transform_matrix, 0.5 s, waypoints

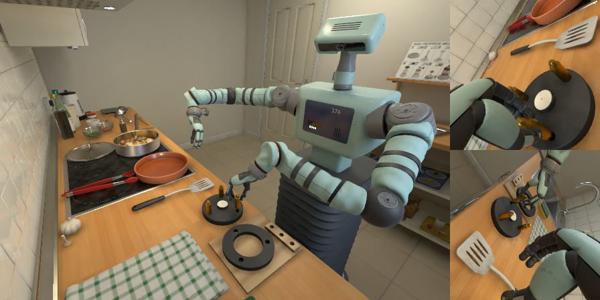R 474 -342 1070, 30 -5 -95, 17 98 0, 44, tips 12 11 104, 18 68 105, 4 67 105. L 470 -46 973, 4 -2 -100, -82 57 -4, 12, tips 13 -28 104, 17 -52 105, 3 -53 105. Base. Camera 839 404 1437, -52 -74 -44, -82 58 -1
right matrix: -0.937 0.173 0.305 0.474 0.165 0.985 -0.051 -0.342 -0.309 0.002 -0.951 1.070; gripper: 0.044; thumb: 0.012 0.011 0.104; index: 0.018 0.068 0.105; middle: 0.004 0.067 0.105
left matrix: -0.571 -0.820 0.041 0.470 -0.821 0.571 -0.020 -0.046 -0.007 -0.045 -0.999 0.973; gripper: 0.012; thumb: 0.013 -0.028 0.104; index: 0.017 -0.052 0.105; middle: 0.003 -0.053 0.105
base: 0.000 0.000 0.000

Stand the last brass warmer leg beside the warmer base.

right matrix: -0.939 0.167 0.302 0.474 0.159 0.986 -0.052 -0.341 -0.306 -0.001 -0.952 1.071; index: 0.018 0.067 0.105
left matrix: -0.564 -0.822 0.080 0.468 -0.826 0.564 -0.030 -0.046 -0.021 -0.083 -0.996 0.962; gripper: 0.000; thumb: 0.014 -0.033 0.102; index: 0.017 -0.049 0.104; middle: 0.003 -0.051 0.104
